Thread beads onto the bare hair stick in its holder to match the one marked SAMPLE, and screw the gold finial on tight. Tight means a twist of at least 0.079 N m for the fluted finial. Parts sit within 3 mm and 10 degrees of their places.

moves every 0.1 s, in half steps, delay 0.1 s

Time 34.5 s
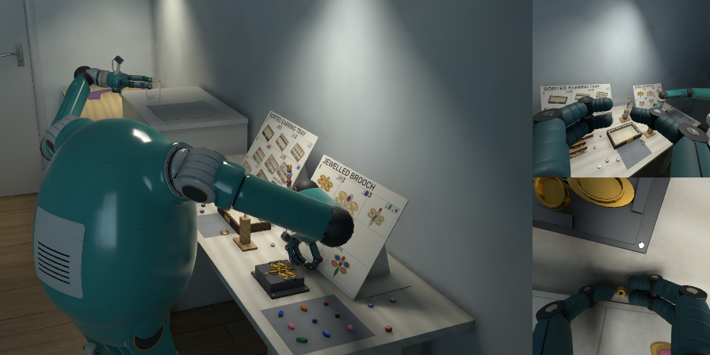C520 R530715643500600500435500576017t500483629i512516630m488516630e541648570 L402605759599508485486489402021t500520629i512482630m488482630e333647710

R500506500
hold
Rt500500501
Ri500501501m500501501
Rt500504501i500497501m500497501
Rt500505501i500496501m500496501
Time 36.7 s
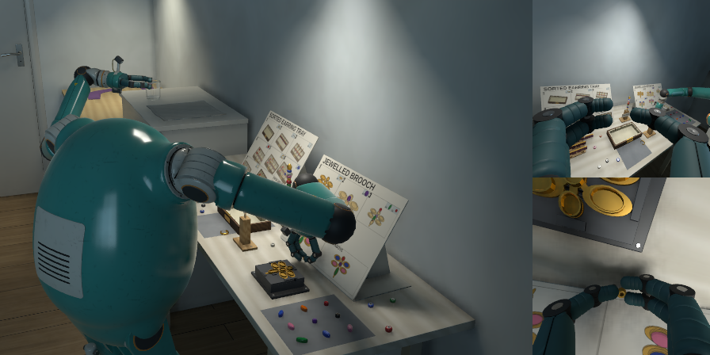C520 R529709643501600502434499575004t500488629i512507630m488511631e542646569 L402605759599508485486489402021t500520629i512482630m488482630e333647710

R490424505517486483500
R484426509520484480500
R479426516522482480500
R475426523519480483500
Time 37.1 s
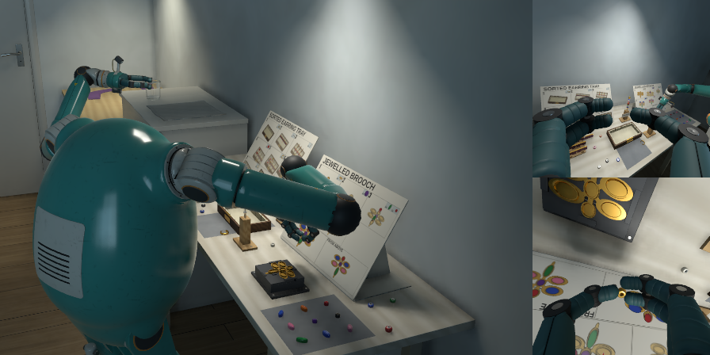C520 R527692645514598517426499567004t500488629i512507630m488511631e544638566 L402605759599508485486489402021t500520629i512482630m488482630e333647710

R467424533510478489500
R460424541503476492500e507474556
R454430549501474496500e506476572
R448436556498472499500e500482583
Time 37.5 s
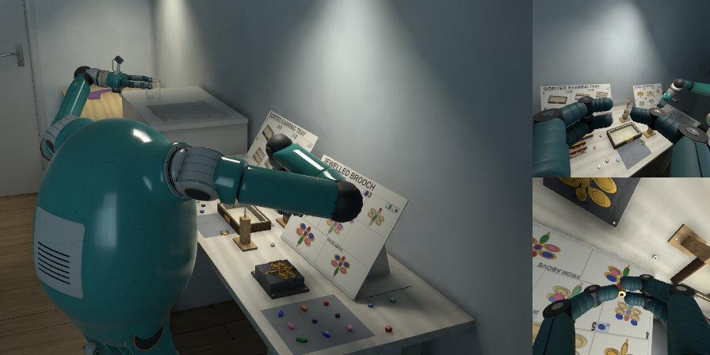C520 R518673655518595527414501551003t500488629i512507630m488511631e546632576 L402605759599508485486489402021t500520629i512482630m488482630e333647710

R445448559490474503500
R446448561485476507500
R449460558477478511500e481460599
R452464555475482510500e477436592
